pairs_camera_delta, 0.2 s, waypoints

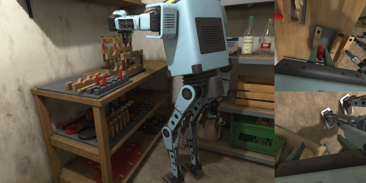R 608 293 1481, -10 95 29, -96 -1 -30, 110. L -100 -423 1518, 5 95 31, 89 10 -45, 21. Base. Camera 1172, -4 -95 -32

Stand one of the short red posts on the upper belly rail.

L: position x=+5 y=-10 z=+32 rotation rx=+0.5 ry=-0.1 rz=+0.2 grip=-20 | base forward=+0 left=+0 turn_left=+0.0
